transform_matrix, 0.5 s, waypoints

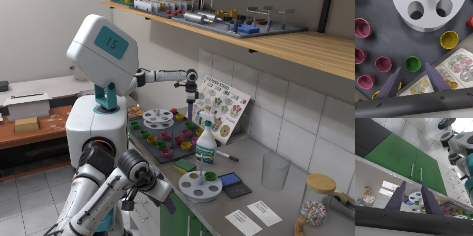R 263 -369 212, 34 37 -86, -73 68 1, 44. L 490 526 83, 0 0 -100, 17 99 0, 65. Base. Camera 197 -1117 878, 12 89 -43, 99 -12 2
right matrix: -0.593 -0.729 0.340 0.263 -0.629 0.684 0.369 -0.369 -0.502 0.005 -0.865 0.212; gripper: 0.044
left matrix: -0.986 0.169 -0.004 0.490 0.170 0.986 -0.003 0.526 0.003 -0.004 -1.000 0.083; gripper: 0.065
base: 0.000 0.000 0.000

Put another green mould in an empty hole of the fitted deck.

left matrix: -0.986 0.169 -0.005 0.489 0.169 0.986 -0.003 0.523 0.004 -0.003 -1.000 0.045
